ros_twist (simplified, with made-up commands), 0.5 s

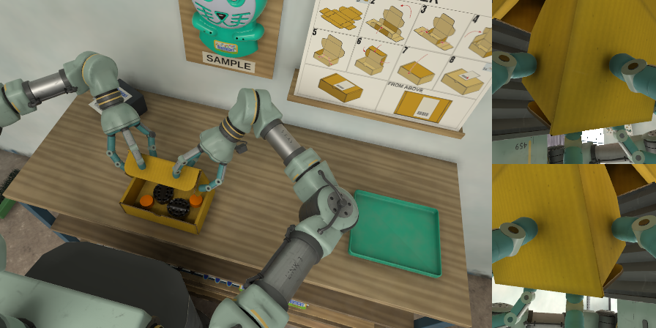R 454 -49 160, -46 53 -71, -89 -33 33, 69, tips 0 -42 146, 37 22 146, -36 22 147. L 458 88 159, -48 -50 -72, 87 -37 -32, 68, tips 0 41 146, 37 -21 146, -36 -22 146. Base. Camera 58 -259 884, 54 10 -84, 24 -97 4

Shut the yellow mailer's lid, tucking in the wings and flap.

right_twist: {linear: {x: -0.012, y: 0.003, z: -0.011}, angular: {x: -0.11, y: -0.15, z: -0.03}}
right_gripper: {position: 0.065}
right_thumb: {thumb_x: 0.000, thumb_y: 0.000, thumb_z: 0.000}
right_index: {index_x: -0.002, index_y: 0.000, index_z: 0.000}
right_middle: {middle_x: 0.002, middle_y: -0.002, middle_z: 0.000}
left_twist: {linear: {x: -0.013, y: -0.001, z: -0.010}, angular: {x: 0.09, y: -0.14, z: 0.03}}
left_gripper: {position: 0.064}
left_thumb: {thumb_x: 0.000, thumb_y: 0.000, thumb_z: 0.000}
left_index: {index_x: -0.002, index_y: 0.001, index_z: 0.001}
left_middle: {middle_x: 0.001, middle_y: 0.002, middle_z: 0.000}
cmd_vel: {linear: {x: 0.000, y: 0.000}, angular: {z: 0.000}}
